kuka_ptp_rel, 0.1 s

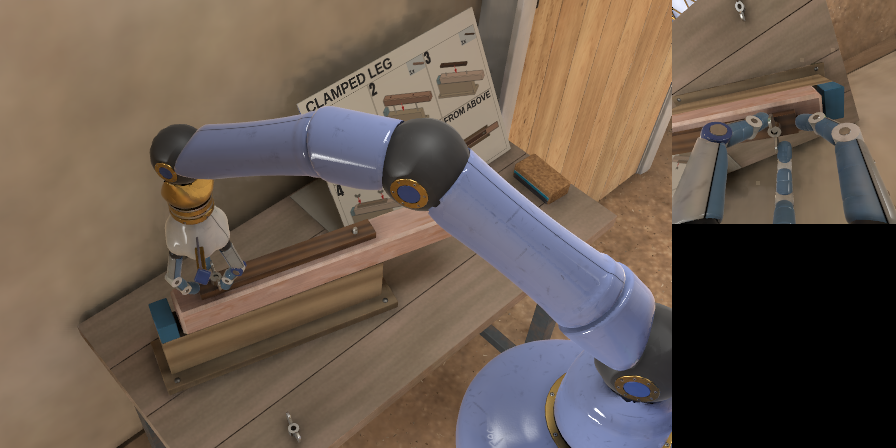R joints -23 49 0 66 0 65 -5, 603 225 203, 0 0 -100, 89 46 0, 34, tips 0 -27 148, 21 12 147, -21 13 147. Torso joints 584. Base. Camera -43 581 1153, 47 -45 -76, -70 -71 -1

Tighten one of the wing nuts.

PTP_REL {A1 -0.70, A2 0.38, A3 -1.67, A4 -0.58, A5 1.41, A6 0.33, A7 7.28}
GRIP(33.6)
